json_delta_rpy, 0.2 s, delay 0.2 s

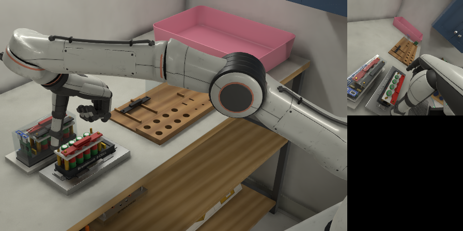R 617 408 913, 1 0 -100, 31 -95 1, 95, tips 22 -14 176, 22 144 177, 9 61 105, -14 57 94, -30 55 85. Camera -343 787 1604, 70 -47 -54, -54 -84 4

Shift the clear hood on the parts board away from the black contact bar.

{"arm": {"position": {"x": 0.9, "y": -1.0, "z": 2.9}, "rotation": {"roll": 0.0, "pitch": 0.0, "yaw": 0.3}, "grip": 0.71, "thumb": {"thumb_x": -0.1, "thumb_y": 2.6, "thumb_z": 0.7}, "index": {"index_x": -0.1, "index_y": -3.6, "index_z": 1.2}}}
